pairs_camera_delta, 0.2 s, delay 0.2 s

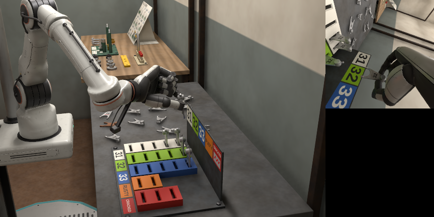R 71 -28 1224, 95 22 23, -10 -47 88, 8, tips 25 45 155, 26 84 156, 9 64 89, -14 61 79, -31 59 72. Base. Camera 665, -2 -92 -38

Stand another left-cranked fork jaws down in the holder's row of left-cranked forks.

position x=-33 y=+89 z=+29 rotation rx=-5.2 ry=-10.1 rz=+3.5 grip=-8 thumb thumb_x=+1 thumb_y=+11 thumb_z=-4 index index_x=+2 index_y=-11 index_z=-5 middle middle_x=+0 middle_y=+0 middle_z=+0 ring ring_x=+0 ring_y=+0 ring_z=+0 little little_x=+1 little_y=+0 little_z=+0 | base forward=+0 left=+0 turn_left=+0.0
